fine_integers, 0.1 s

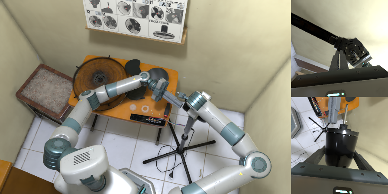R 626 -217 983, 34 -10 -94, 92 -19 35, 106. L 621 -100 932, -23 -97 4, 58 -10 81, 5. Base. Camera 29 -257 2259, 37 23 -90, 48 -88 -3
62624,-21662,98321,22002,17824,2982,10621,62075,-9981,93165,15347,3102,-6799,542,0,0,0

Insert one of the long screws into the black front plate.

62699,-21611,98394,22017,17817,2985,9621,62003,-10492,93119,15396,3109,-6780,518,5,5,-2
